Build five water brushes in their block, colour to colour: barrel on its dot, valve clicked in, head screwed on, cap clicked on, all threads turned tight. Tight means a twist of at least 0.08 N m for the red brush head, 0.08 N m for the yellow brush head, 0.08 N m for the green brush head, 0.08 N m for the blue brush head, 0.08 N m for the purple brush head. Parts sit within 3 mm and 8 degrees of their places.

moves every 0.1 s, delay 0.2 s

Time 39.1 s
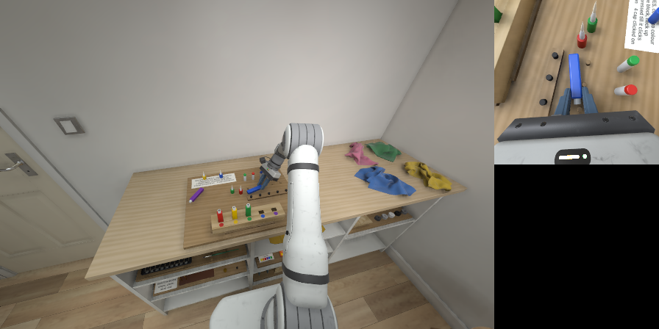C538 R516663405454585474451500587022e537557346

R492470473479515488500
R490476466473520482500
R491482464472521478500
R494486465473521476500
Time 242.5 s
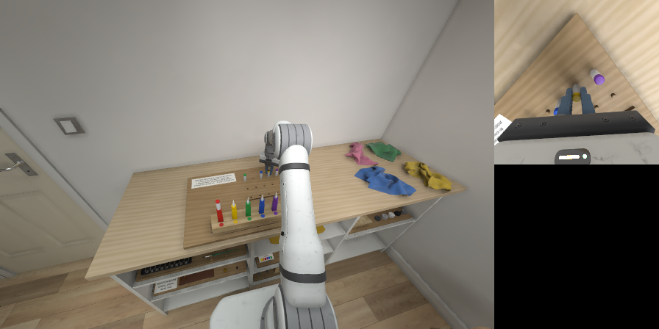C538 R531660429500600500592500460015e530558347

R488469491500497500500
R477463483500494500500
R469463476500492500500
R466466471499491500500
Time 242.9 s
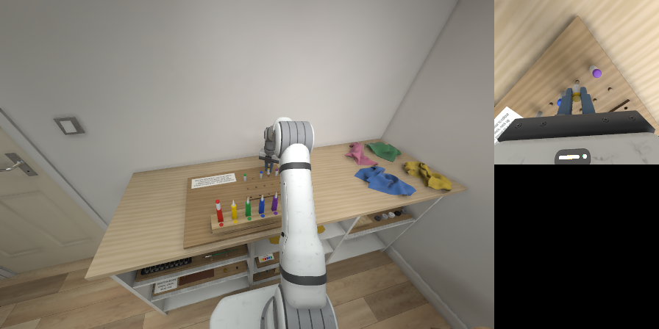C538 R528653428500600500592500462015e529553343

R465470468499491500500
R466471465500490501500
R467473462500490501500
R469475459499490500500
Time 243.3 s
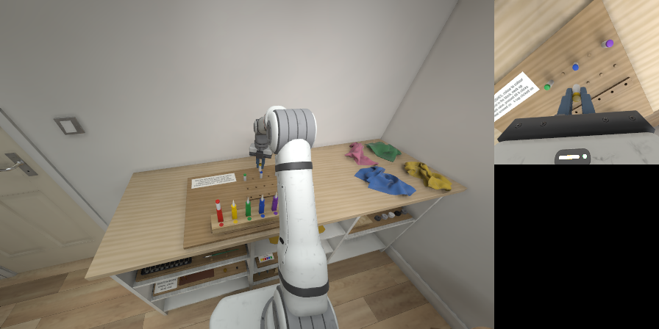C538 R514638416500600500597500474015e523541331

R471477458499490500500
R473478456499490500500
R476479453499489500500
R478481451500489500500
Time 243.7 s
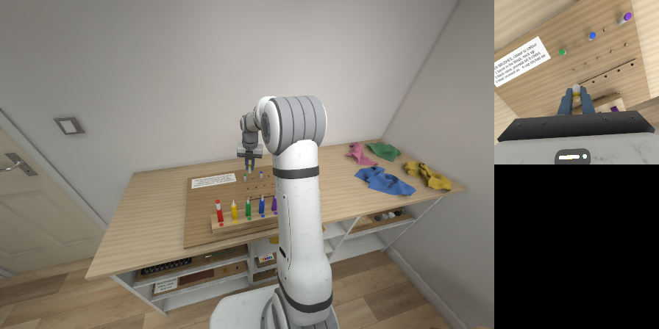C538 R501627399500600500599500489015e519530315

R481484449500489500500
R483486448499489500500
R487489450499490500500
R490493454499490501500
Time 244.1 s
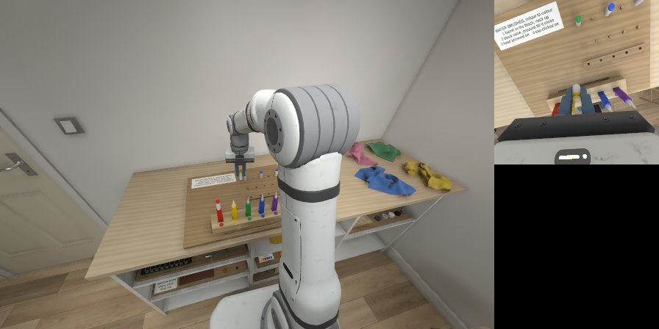C538 R491619378500600501600500505015e519522296

R493499460499491501500
R496504469499494500500
R498508481500496500500
R499509490
